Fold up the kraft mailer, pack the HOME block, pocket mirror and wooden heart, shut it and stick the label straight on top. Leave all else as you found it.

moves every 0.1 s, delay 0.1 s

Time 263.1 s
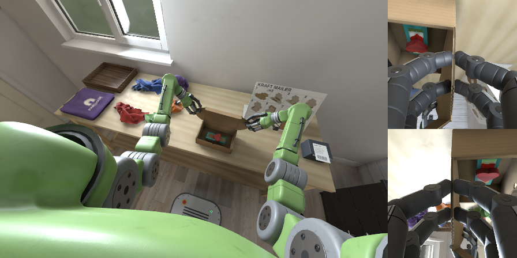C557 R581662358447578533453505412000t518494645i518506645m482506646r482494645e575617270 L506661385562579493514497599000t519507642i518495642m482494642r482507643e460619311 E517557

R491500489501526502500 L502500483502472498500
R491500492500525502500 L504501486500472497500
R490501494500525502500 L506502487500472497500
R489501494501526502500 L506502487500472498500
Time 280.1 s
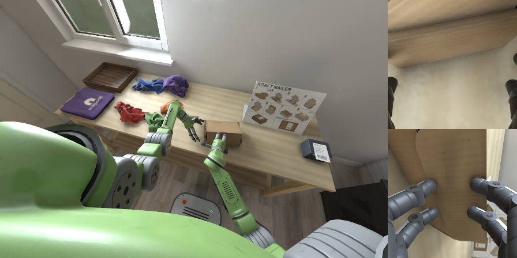C557 R539676341527560575521420556037t518475646i518527647m482525647r482475646e552640222 L510697369564574480469502405126t519575646i518418643m482425646r482575646e462626309 E517557

Li500534509
Ri500504501 Li500534509
Li500535509
Ri500503501 Li500535509
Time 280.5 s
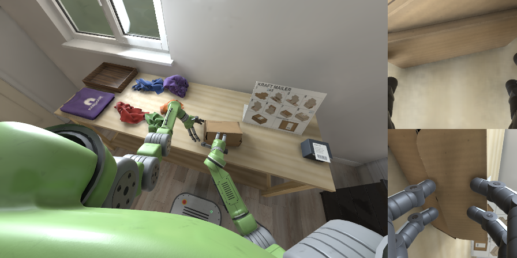C557 R539676341527560575521420556037t518475646i518527647m482525647r482475646e552640222 L510697369564574481469502405126t519575646i518421644m482425646r482575646e462626309 E517557

Li500535508
R499500502500499500500 L500503493t500498500i500519506m500502500r500498500
R499500502501496500500 L495498494t500495502i500513505m500506503r500494503
R500499502502493499500i500504502 L489493496t500490504i500518506m500514505r500486505
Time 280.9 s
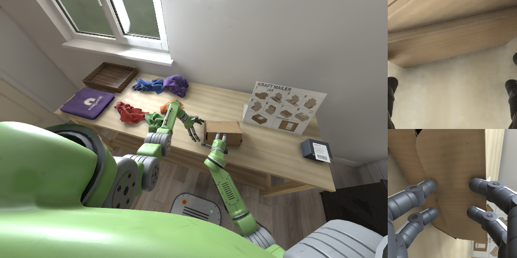C557 R539676341526560576521420556036t518475646i518526646m482525647r482475646e552640222 L510697369564574480469502405126t519574646i518422645m482426646r482574646e462626309 E517557

R501498502503492499500 L486489499t500501500i500507502m500499500r500501500
R502498501504492499500i500503502 L487484502499501499500t500501498i500502500m500498498r500501498
R502498501504492499500 L492474507495492496500t500497498i500498499m500501497r500499497
R502498500504492499500i500500501 L499463514490482492500t500490499m500508498r500492498
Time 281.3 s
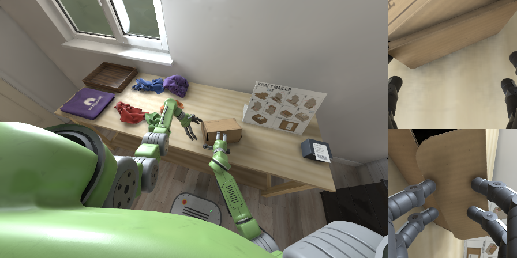C557 R539675341518556581514417554038t518475646i518529648m482525647r482475646e553640218 L505691370565573479469499405126t519571647i518427646m482430648r482570648e459625309 E517557

R502497499504492499500t500500501i500497499 L507459517487476492500t500489500m500510500r500490500
R502497499504492499500i500496498 L515460518485475495500t500491500i500499500m500511500r500489500
R503498499504492499500 L522463518484475498500t500494500m500512500r500488500
R503498500504493499500 L527467517484475501500t500496500i500499500m500511500r500489500
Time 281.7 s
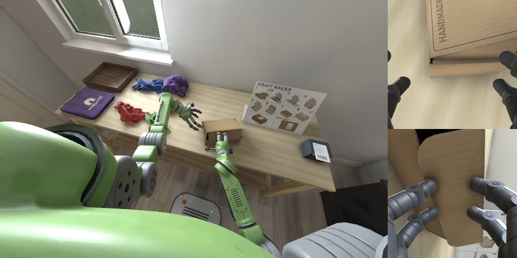C557 R540674342508551585506414551035t518475647i518526647m482525647r482475646e554640214 L509674378576564490503482402117t519558647i518425646m482443647r482557647e458622308 E517557

R502498500t500499500 L530472516484475503500t500496500m500511500r500489500
R501499499501498500500 L532478515485475505500t500496500m500505500r500495500
L533484513486474506500t500495500m500504500r500495500
L533491511487474508500t500494500m500504500r500497500
